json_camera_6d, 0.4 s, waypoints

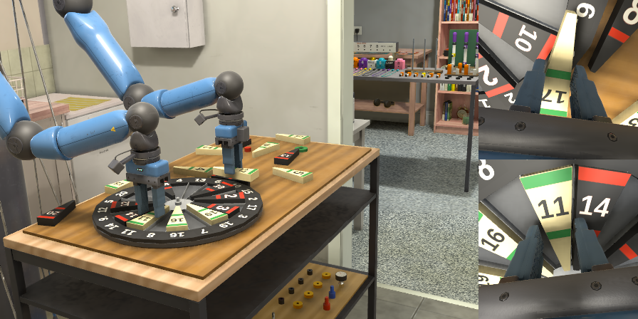R -210 120 1414, 5 96 29, -85 -11 51, 39. L -16 21 1600, 5 96 29, 47 -28 84, 32. Base. Camera 569, -5 -96 -29
{"right": {"position": [-0.210, 0.120, 1.414], "rotation": [-0.518, 0.269, -0.812, -0.854, -0.110, 0.508], "gripper": 0.039}, "left": {"position": [-0.016, 0.021, 1.600], "rotation": [-0.881, -0.098, 0.464, 0.472, -0.279, 0.836], "gripper": 0.032}, "base": [0.000, 0.000, 0.000]}

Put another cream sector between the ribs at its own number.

{"right": {"position": [-0.213, 0.107, 1.411], "rotation": [-0.526, 0.269, -0.807, -0.849, -0.115, 0.515], "gripper": 0.042}, "left": {"position": [-0.019, 0.025, 1.589], "rotation": [-0.896, -0.089, 0.434, 0.441, -0.282, 0.852], "gripper": 0.025}, "base": [0.000, 0.000, 0.000]}
